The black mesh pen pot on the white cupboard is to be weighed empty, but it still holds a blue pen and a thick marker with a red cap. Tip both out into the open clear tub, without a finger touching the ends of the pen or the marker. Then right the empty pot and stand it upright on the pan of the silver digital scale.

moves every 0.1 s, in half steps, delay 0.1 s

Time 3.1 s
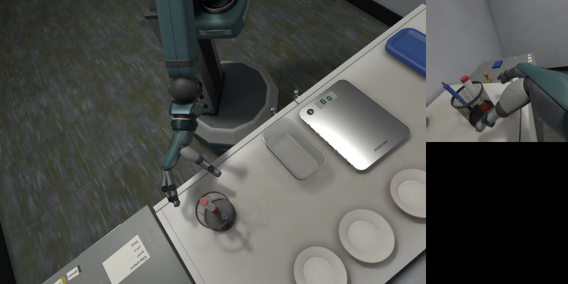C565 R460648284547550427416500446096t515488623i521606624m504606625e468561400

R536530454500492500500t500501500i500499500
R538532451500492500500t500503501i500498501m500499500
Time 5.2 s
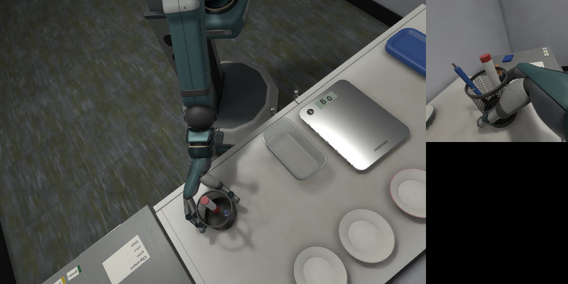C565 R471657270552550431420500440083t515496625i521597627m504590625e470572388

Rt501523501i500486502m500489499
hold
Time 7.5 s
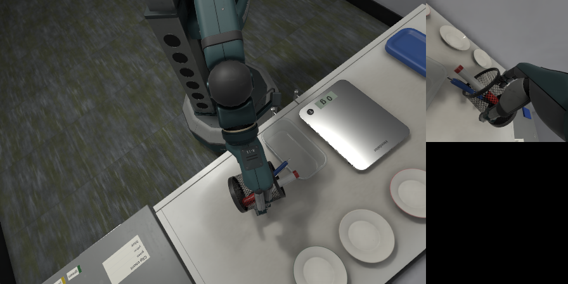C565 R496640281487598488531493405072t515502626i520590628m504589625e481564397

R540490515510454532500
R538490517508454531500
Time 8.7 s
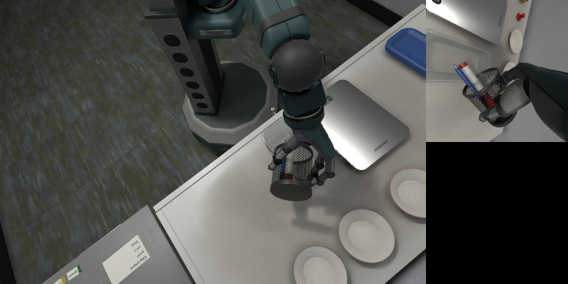C565 R516638287452576456588543479073t515502626i521591628m504589626e491566396

R524504509499458520500
R519504508499464517500
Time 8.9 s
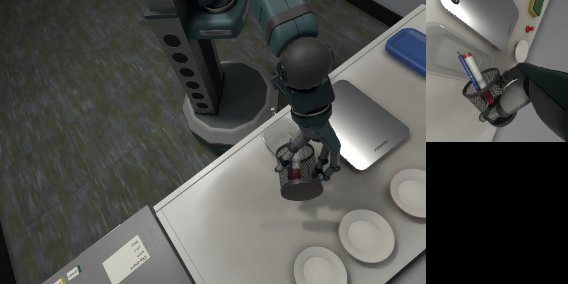C565 R519638287454571447586551494073t515502626i521591628m504589626e492566396

R515502504498474512500
R509500502499484507500
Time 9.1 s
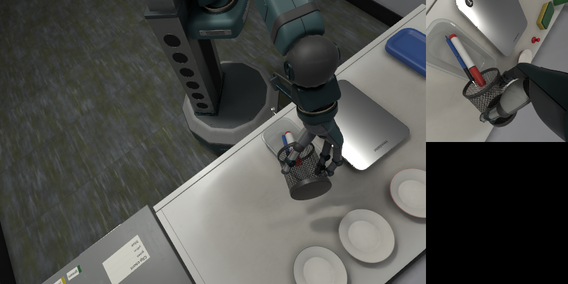C565 R521639288457568440582557505073t514502626i521591628m505590626e493566397

hold
R502500501500498500500
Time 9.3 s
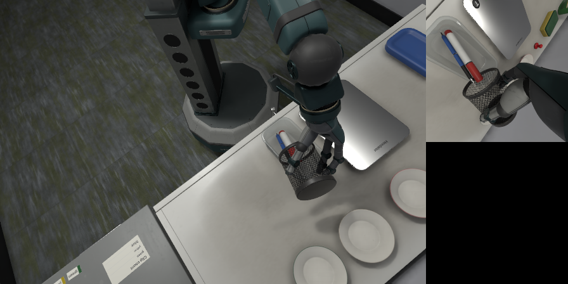C565 R522639288459566437580559510073t514502626i521591628m505590626e493566397

hold
hold
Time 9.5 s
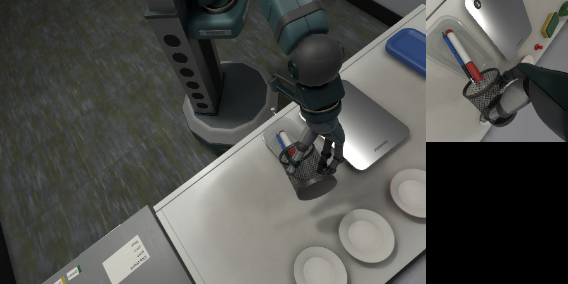C565 R523639288460566437580559511073t514502626i521591628m505590626e493566397

R504498508499496502500t501520500i500492500
R508498515497490503500
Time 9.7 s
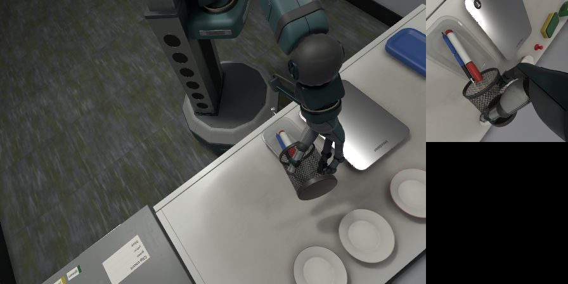C565 R523639288460566437580559511073t514502626i521591628m505590626e493566397

R512496523493486505500
R511498525489486504500
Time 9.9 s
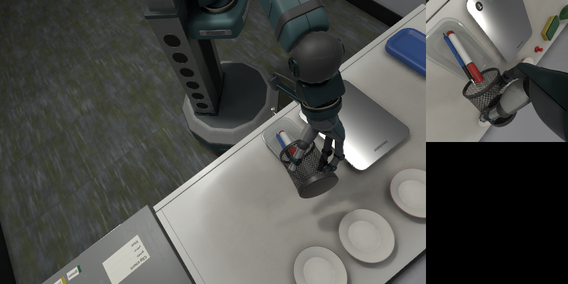C565 R523639289461565435579560512072t514502626i521590628m505590626e493565398

R505496522484488500500
R500498516481492497500
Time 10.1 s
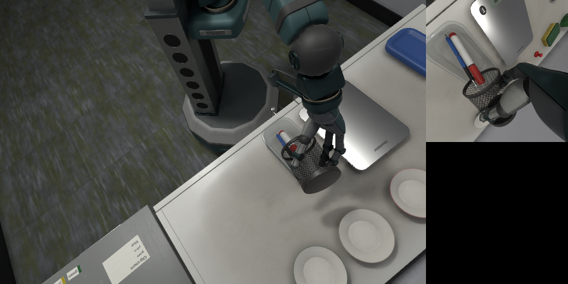C565 R525638292464562430577562515072t515502626i521590627m505590626e493563401

R498498512480494496500
R499498510480496496500
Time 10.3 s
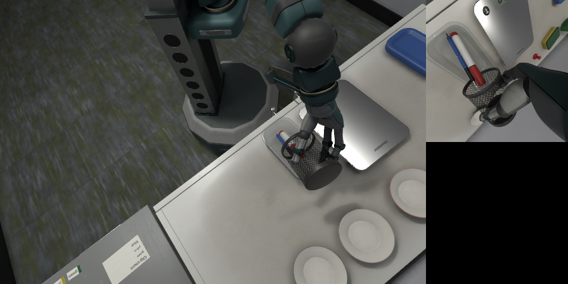C565 R525638293467557425577562513072t515502626i521590627m505590626e492560405

R500498506481498495500
R502498501484498494500
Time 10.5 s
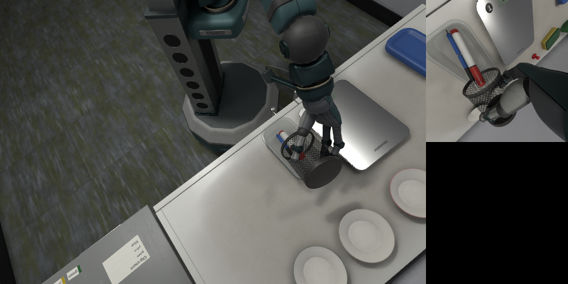C565 R525637294469553421578562511072t515502626i521590627m505590626e491558408

R504496495484500494500
R508492491484500494500
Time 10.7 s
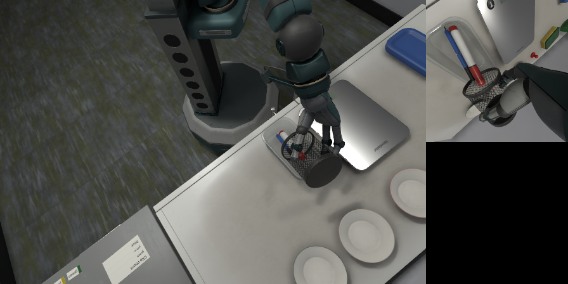C565 R525637294471547417579561506072t515502626i521590627m505590626e490557409

R513490485485500493500
R517490480485500493500
